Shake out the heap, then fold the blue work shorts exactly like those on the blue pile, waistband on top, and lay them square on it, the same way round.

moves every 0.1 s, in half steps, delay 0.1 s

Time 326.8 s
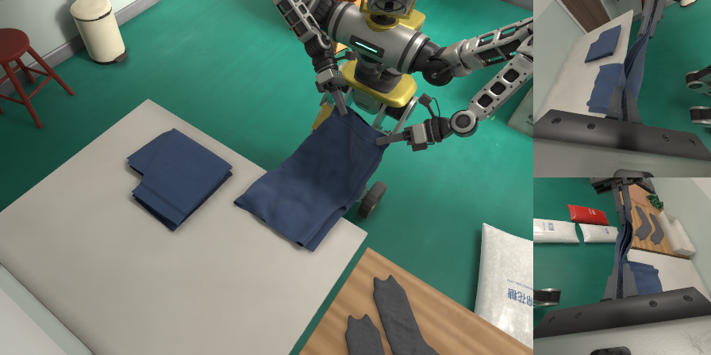C556 R562712452538551422453438437006e498642534 L581712427415550514547561563005e672638454

hold
R500500502502500500500
hold
hold
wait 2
R498502498504500496500 L502504502504500496500
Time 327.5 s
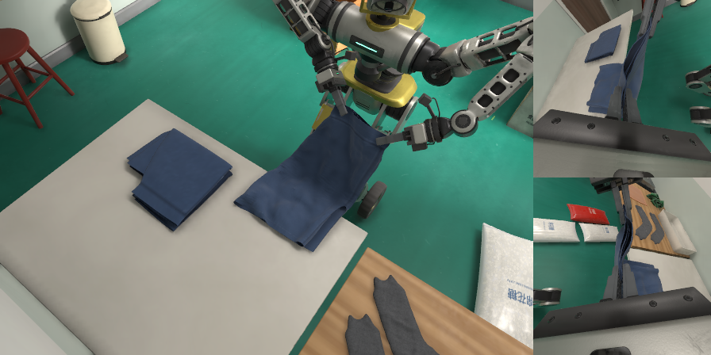C556 R562712452538551423453439437006e498641534 L581712427415550514547561563005e672638454

R492506495510498493500 L500508502509500491500e488494495
R486512493515498487500 L500512504515500487500e483494491
R485514491519500483500 L500514506521500485500e471490490
R485516489523500483500 L499516508521500483500e467490488
R485514489523500485500 L499514508521500483500e473494484
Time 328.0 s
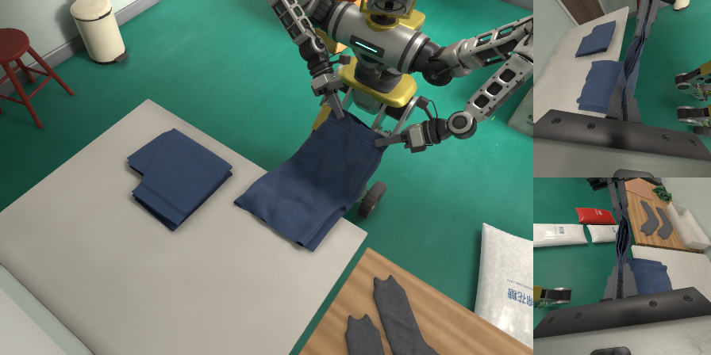C556 R559714451543556429448450430006e497643535 L581714428420556520552550570005e668637452

R485514491521500485500 L500516506521500485500e477498480
R485514491521500483500 L500516506521500485500e479502481
R489512491517500487500 L500512506519500487500e483502485
R492508493513500491500 L500506504513500491500e489502489
R496504498
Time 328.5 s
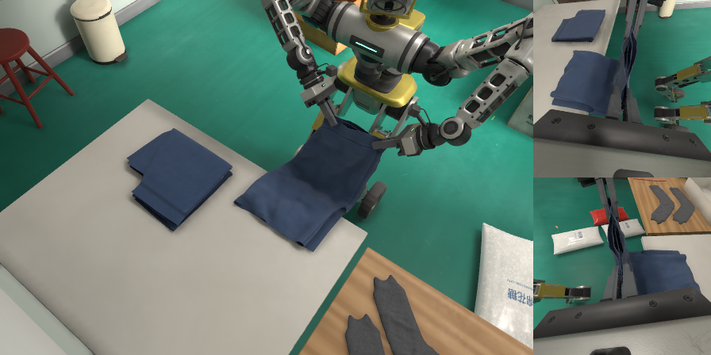C556 R555718448551562441443473422006e498643532 L581718430428562531557528577005e661636447

L500500500502500498500
hold
hold
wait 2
B501500500
B507500500
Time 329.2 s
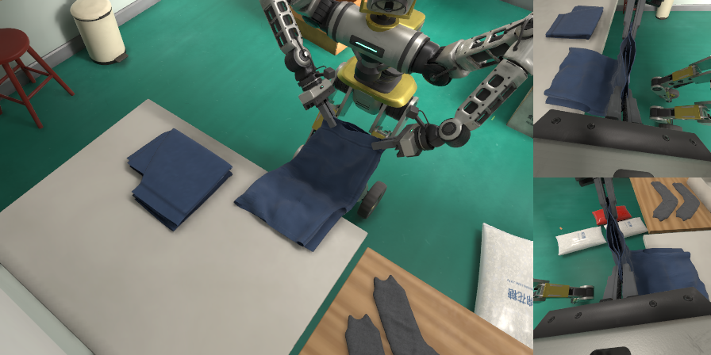C556 R555719448553562442443476422006e498643531 L581719430430563533558524578005e661636447

B518500500
B531500500
L498502498 B543500500
B552500500
B557500500
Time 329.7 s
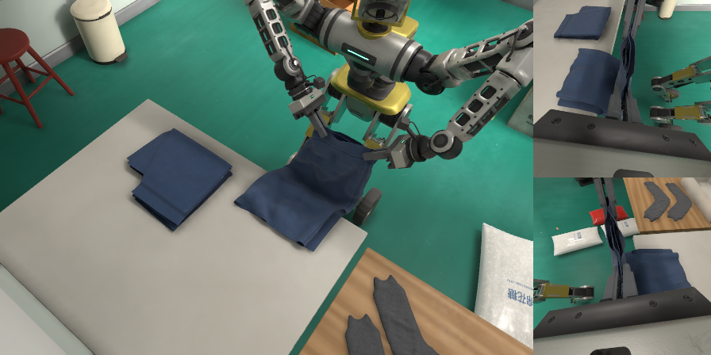C556 R545719435552562442443476422006e490643521 L571719418430563533558524578005e653636437

B560500500
B561500500
B559500500
B554500500
B546500500
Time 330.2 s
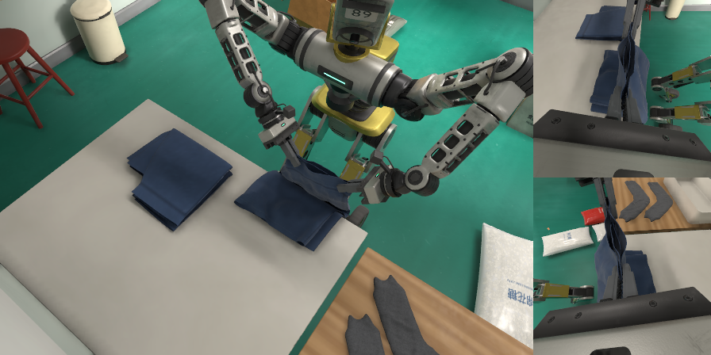C556 R525719409553562442443476422006e470643495 L551719391430563533558524578005e632636411

B536500500
B525500500
B513500500
hold
hold
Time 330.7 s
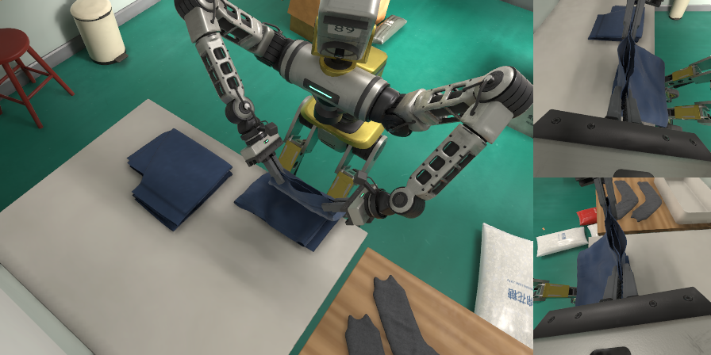C556 R515719397553562442443476422006e459643481 L541719379430563533558524578005e621636396

hold
R498500500
hold
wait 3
R500502500 L500502500
R496508496502500498500 L496508496502500498500
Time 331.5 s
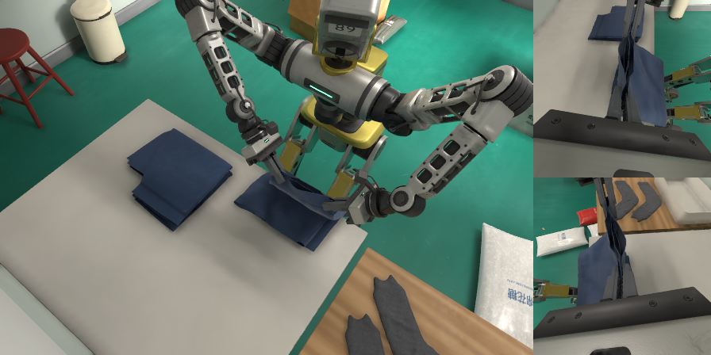C556 R516719398553562442443476422006e459643481 L542719380430563533558524578005e622636397

R493518490506500496500 L493518492506500496500
R489530485510500493500 L491530487510500493500
R487538481511500491500 L489536483513500491500
R485540481513500491500 L487538481513500491500
R485540481513502491500 L485540481512498493500
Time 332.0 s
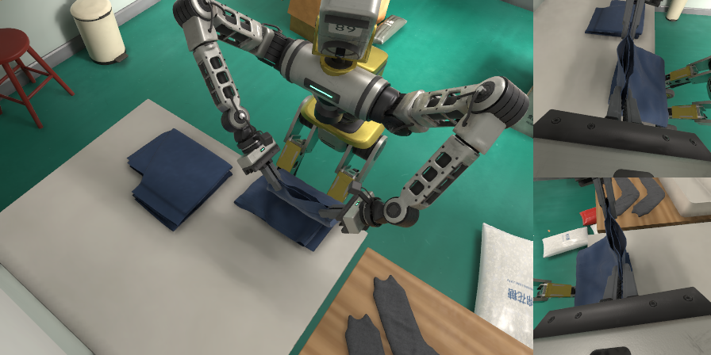C556 R514725394556563446442483420006e457647476 L540725377433564538559516579005e616639390

R485540479513502491500 L487540483512498493500
R485540479513500491500 L487540483511500491500e472532462
R485540481513500491500 L487540481511500491500e478538463
R485540481513500491500 L487540481513500491500e472536464
R485540481513500491500 L487540483515500491500
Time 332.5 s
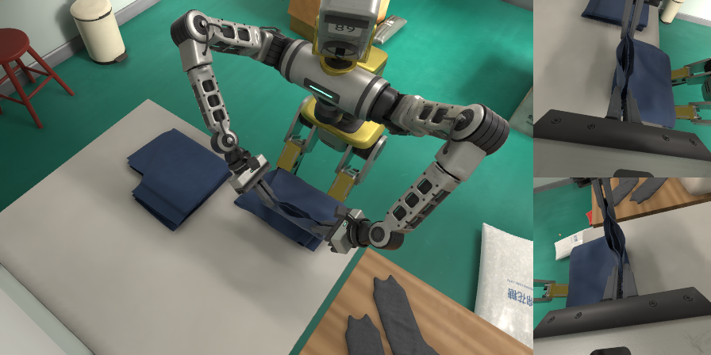C556 R509736389561564454441498420006e456656467 L536736372438564544560502580005e607647379

R487540483513500491500e494540474 L487540483513500489500
R487540483513502491500e492548475 L487540483513500489500
R487540481513502491500e493550478 L487540483513498491500e468542474
R487540481513500491500e493552478 L489542481513498491500e478548473
R487538483513500491500e495552478 L489540483513500491500e480550475
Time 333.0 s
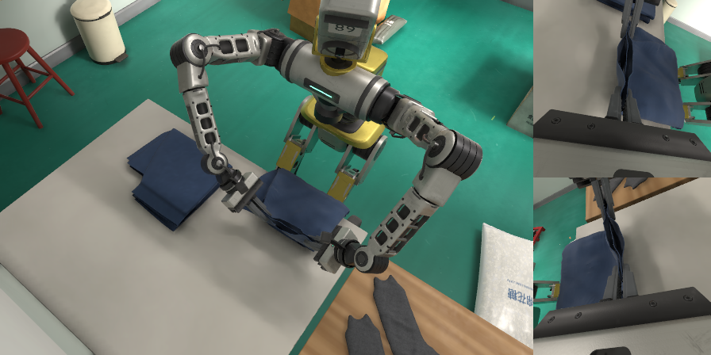C556 R506747384567564461441514421006e454667460 L532747367444564553559486580005e596657371

R489532487511500491500e497544484 L491532487510500493500e483542481
R493524492508500495500e499532488 L493522492508500495500e489530487
R496512494 L496510496504500496500
hold
L500500500
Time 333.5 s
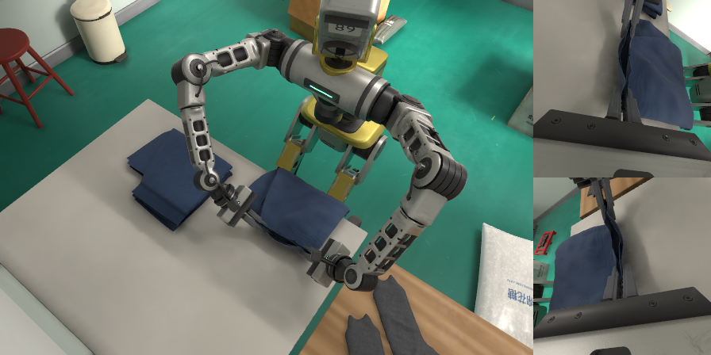C556 R503755381571563467442524422006e454677456 L530755364448562558558476578005e592667366

hold
R500498500500500498500
hold
hold
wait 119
R498502498502500498500 L498502498500500500500
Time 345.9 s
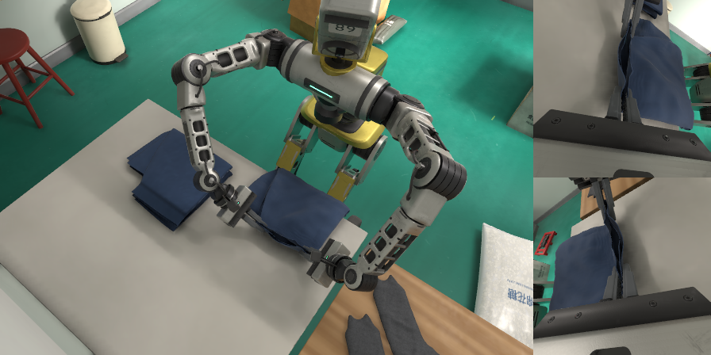C556 R503755380571562467442524422006e454678456 L530755364448562558558476578005e592667366

R496504496 L496502496
R496504496504500496500e496514502 L496504496498500502500
R496502496504502496517e494516502 L496504496498500502517
R496502496e496510502
R498500498500500500525e496508502 L498500498500500500540
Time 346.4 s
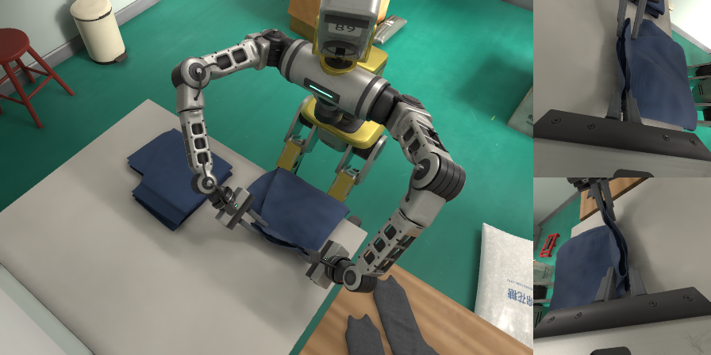C556 R502756379572561468442528423023e453680455 L529756363447563557558477578019e592667366

R498500498e496510502 L498500498500500500524
R498500498500500500524e496510502 L498500498500500500525
Re496508502
R498500498500500500512 L498500498500500500513
Re496508504
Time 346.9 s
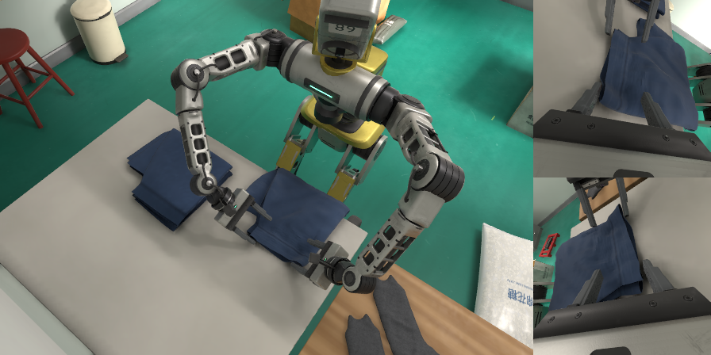C556 R502756379572561468442528423083e452682456 L529756363447563557558477578083e591668366

hold
R500500500 L500500498
hold
L500500500
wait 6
R492492505498500502500 L507490492498500502500
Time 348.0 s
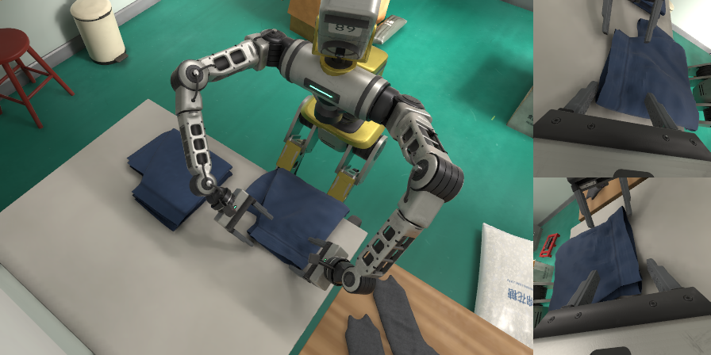C556 R502756379572561468443528423084e451684456 L528756362447563557558477578084e591668366

R481480511496500504500 L515480485496500504500
R471468516492500507500 L525468480492500505500
R467460520489498509500e477472541 L530460476490500507500e543476511
R469454522485498511500 L529454478487500509500e549476513
R473452520483500513497 L527452480485500511497
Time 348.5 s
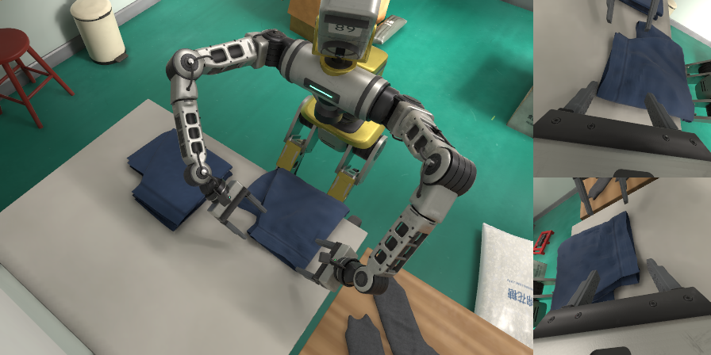C556 R496749382569563465442520421084e448678463 L533749358444564554559484579084e598664368

R475450522479500517500 L527450482483500513500
R479448523477500517496 L529448484481500515500
R482446523477500517500 L527446488479500517500
R484448523479500517500 L525448492479502515496
R489458519483500513500 L520456493483502511500
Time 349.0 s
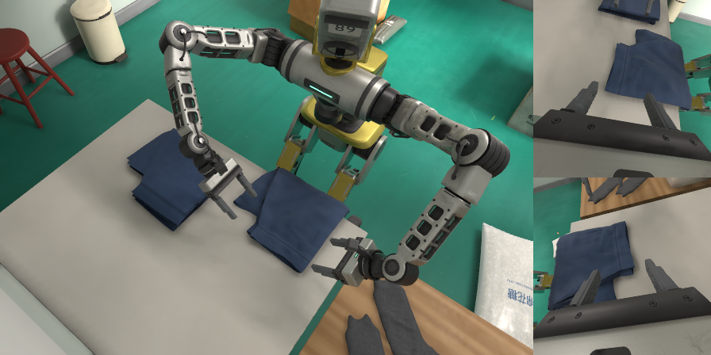C556 R490735388560564452440495420078e443667478 L541735353436564542559506580081e613656374

R493470514487500509500 L514468497490500507500
R498484506 L506484498496500504500
R500494500
L498500500500500500500
R500500500
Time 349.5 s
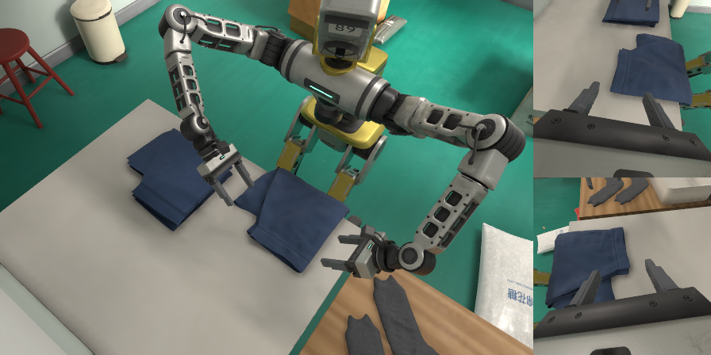C556 R488728391555563445441483421078e443662485 L544728352432563537559517579077e618652379

L500500500
L500500498500500502500
L496498498498500506500e498498500
L490494495495500510500
L484490493493498514500
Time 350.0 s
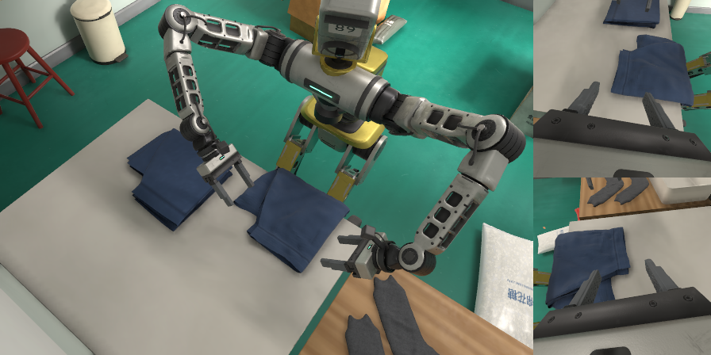C556 R488728391555563446441483421078e443662485 L544727352430562536558519579077e618651379

L483486489491498517500e510506501
L479480489489498521500e508504501
L475476484484496525500e514508501
L475474480482494529500e520512499
L476470474480492531500e522514499
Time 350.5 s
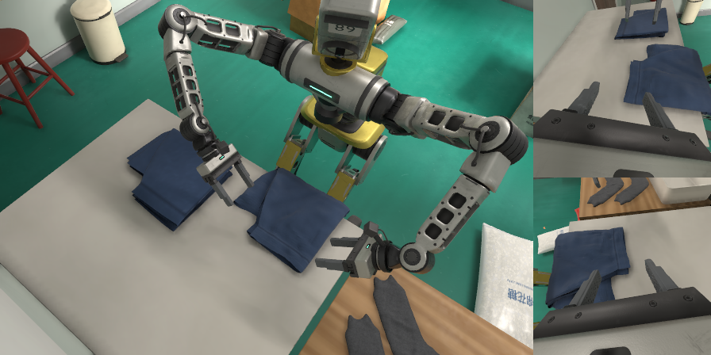C556 R488728391555563445441483421078e443663485 L538723349419552529552537577077e621653379

L476466470478488531500e522516499
L478466467474486530500e524518502
L482464463472484530500e526520502
L489462457472480528500e528522502
L493464453472476524500e530524502
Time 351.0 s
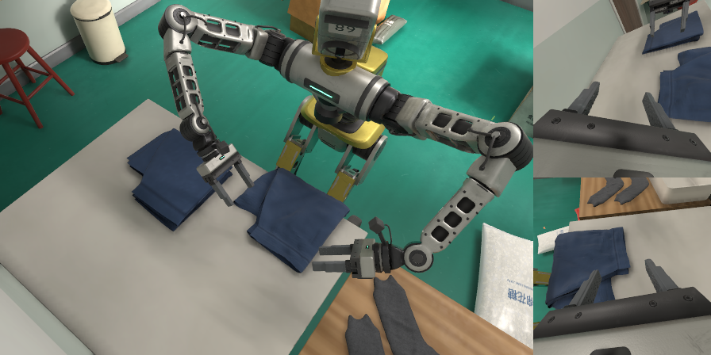C556 R488728391555563446441483421078e443663485 L532714340405530509528566570077e627658379

L499470454471474520500e528526502
L505474452471472516500e530528504
L511480453473472512500e530532504
L517486457476472506500e530530506
L519494459478472503500e530532506
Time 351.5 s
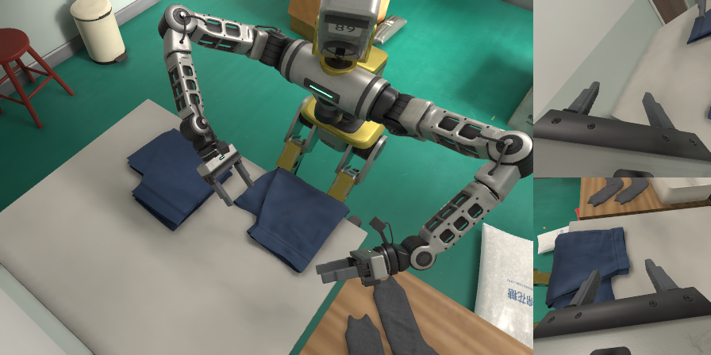C556 R488728391555563446441483421078e443663485 L533706327403511479498585552077e635665379

L520502465482474497500e528536506
L522510471484476493500e528534508
L519514481487480489500
L517520491491486487500
L514524501493492486500e522540507
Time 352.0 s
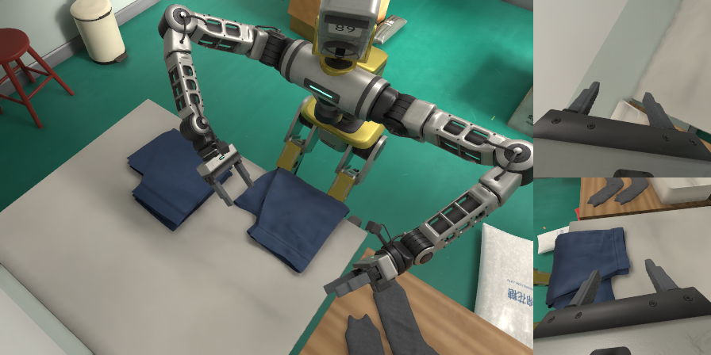C556 R488728391555563446441483421078e443662485 L538707318411509455491593536077e642675381

L509526509495496484500e523542510
L505524518497502486500e519538509
L500520526497508486500e517536509
L496518534495512488500
L491512540495518492500
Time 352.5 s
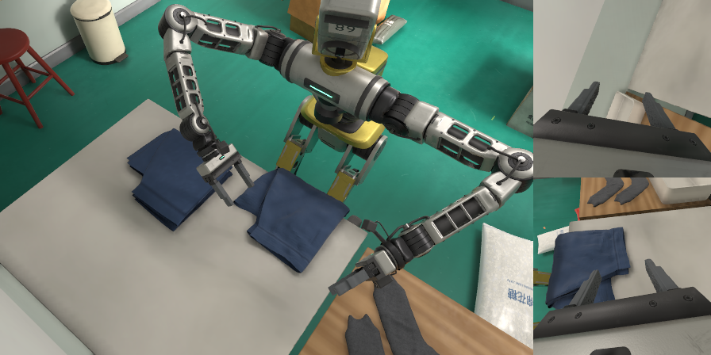C556 R488728391555563446441483421078e443662485 L540713322414519453504595532077e648685383

L489506545494520494500e511542509
L489502547494520498500e509530511
L487494549492522501500e507528508
L487490547490524503500e507528510
L489482545490522505500e505528510
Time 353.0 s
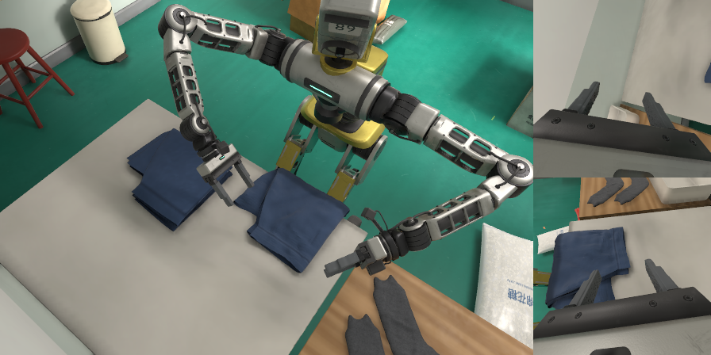C556 R488728391555563446441483421078e443663485 L537715334407521469513596525077e651695386

L491482546490522505500e505528508
L491480542490520507500e505526508
L494480536489516509500e502524506
L496480532491514509500e505520508
L498482528493512510500e502518506
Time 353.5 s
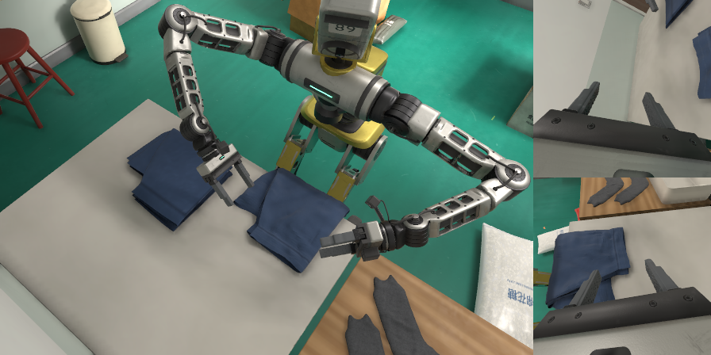C556 R488728391555563445441483421078e443662485 L535709346402512485510599512077e652702388

L499484522493510508500e502512504
L499488516494508506500e500508502
L499490512496506504500
hold
hold
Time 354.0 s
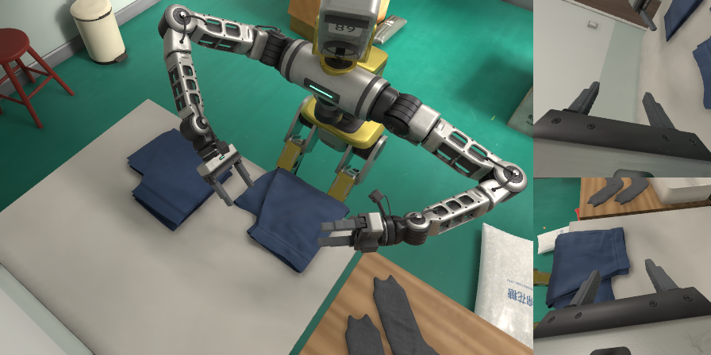C556 R488728391555563446441483421078e443662485 L534705351400505494505600506077e653705389

L500500500
hold
Le498528504
Le494546506
Le492548505
Le488548505
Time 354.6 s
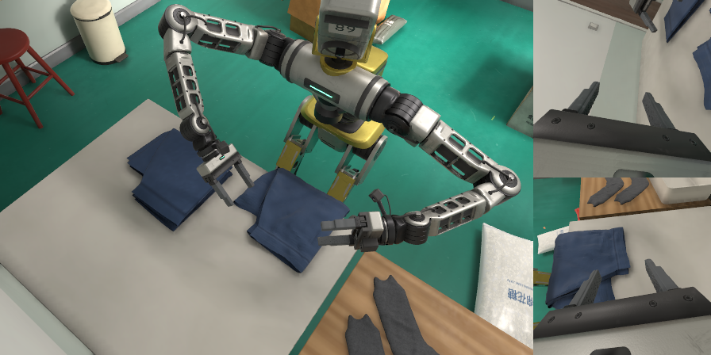C556 R488728391555563446441483421078e443663485 L535705352400505494505600506077e652710390

Le486552507
Le480556507
Le473562508
Le467566510
Le459568509
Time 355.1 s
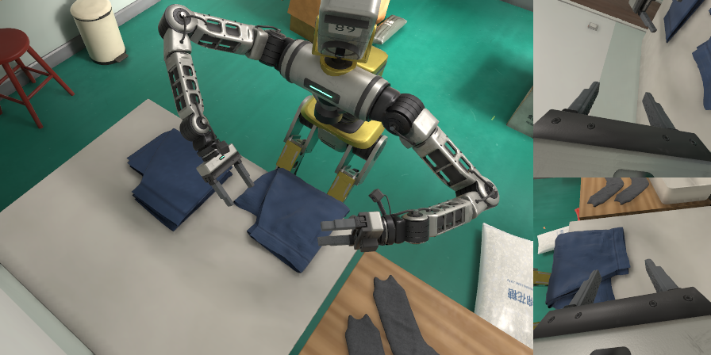C556 R488728391555563446441483421078e443663485 L535705352400505494505600506077e647725392

Le455564509
hold
hold
R498496500494500506500
R494492500487500511500
